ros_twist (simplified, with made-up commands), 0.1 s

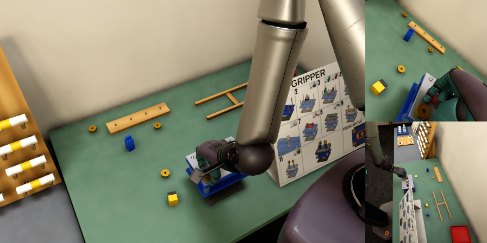R 376 100 126, 0 0 -100, 98 -19 0, 16, tips 15 25 125, 15 68 126, 6 43 74, -10 40 66, -22 39 59. Camera 64 433 807, 53 -43 -73, -63 -78 0

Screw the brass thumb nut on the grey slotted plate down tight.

twist: {linear: {x: 0.002, y: -0.003, z: 0.003}, angular: {x: -0.03, y: -0.01, z: -0.23}}
gripper: {position: 0.009}
thumb: {thumb_x: -0.004, thumb_y: 0.027, thumb_z: -0.002}
index: {index_x: 0.000, index_y: 0.000, index_z: 0.000}
middle: {middle_x: 0.000, middle_y: 0.000, middle_z: 0.000}
ring: {ring_x: 0.000, ring_y: 0.000, ring_z: 0.000}
little: {little_x: 0.000, little_y: 0.000, little_z: 0.000}
